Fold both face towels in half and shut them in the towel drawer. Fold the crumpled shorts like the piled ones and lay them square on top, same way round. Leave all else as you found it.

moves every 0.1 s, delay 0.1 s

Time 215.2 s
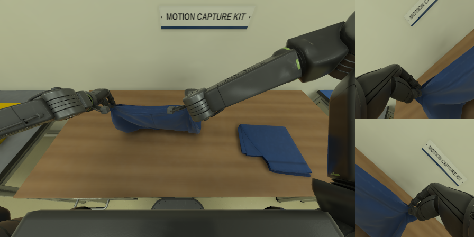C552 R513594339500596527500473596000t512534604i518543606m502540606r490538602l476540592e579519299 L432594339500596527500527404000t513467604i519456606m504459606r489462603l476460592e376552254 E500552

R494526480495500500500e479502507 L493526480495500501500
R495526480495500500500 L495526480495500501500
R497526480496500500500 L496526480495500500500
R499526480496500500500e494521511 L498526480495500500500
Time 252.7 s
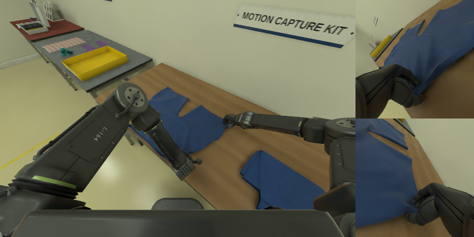C551 R580659359500600501482499598018t513523605i517555606m503554605r490554602l476555591e612569284 L501659305500600501538501408021t512478605i520443606m505444605r491466555l482467550e466562310 E500552

Rt500504500i500495500m500495500r500494500l500495500 Lt500495500i499508499m500505500
Rt500503500i500495500m500495500r500494500l500496500 Lt500495500i499508499m500505500
Rt500504500i500493499m500494499r500494500l500496500 Lt500495500i500508499m500505500
Rt500504500m500494500r500494499l500495500 Lt500494500i500507500m500505500
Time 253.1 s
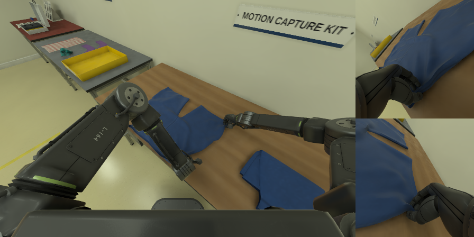C551 R580659359500600501482499598009t513527604i517549606m503548606r490547603l477549591e612569284 L501659305500600501538501408010t513472605i520450606m505449605r491466555l482467550e466562309 E500552

Rt499505500i500494500m500494500r500494499 Lt500494500i500507500m500505500
Rt499505500i500495500m500495500r500494500l500495500 Lt500494500i499508499m500506500
R500502498t500506500i500495500m500494500r500496500l500495500 Lt500493500i499504499m500506500
Rt500507499i500494498l500495500 Lt500491499m500506500
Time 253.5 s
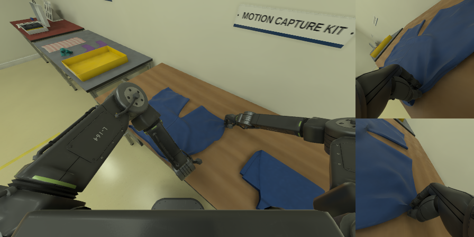C551 R580659359500600501482499598000t513530605i517544606m503543606r489540602l476544592e612569284 L501659305500600500538500408001t513469606i521455606m506454606r491466555l482467550e466562310 E500552

Rt500507499 Lt500488497i499507498m499505498
R500501498t501516494i499492497m501495497 Lt502474491i497514495m498512494r500500498l500500499
Rt503528488i498486494m501492495 L500502498t504463482i494518491m498517489l501500498
R500502499t505536480i498481490m502489493 L499501499t505460479i492519490m499519489r500500497
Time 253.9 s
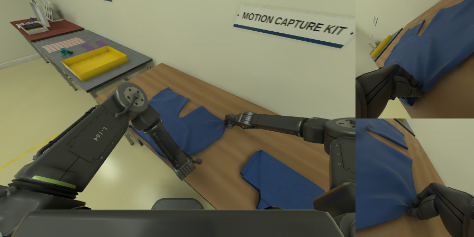C551 R580659359500600501482499598000t513531606i518542605m503540606r489538602l476540592e612569284 L501659305500600500538500408000t512466606i522459605m503457606r491466554l482467549e466562310 E500552

Rm502490494 Li491516492m501517490l501500498
R499501499t504536481m503490495 L499501499t505463480r500500498l500500498
Ri497481490 Li492517491r500500498
Lr500500498l500500498
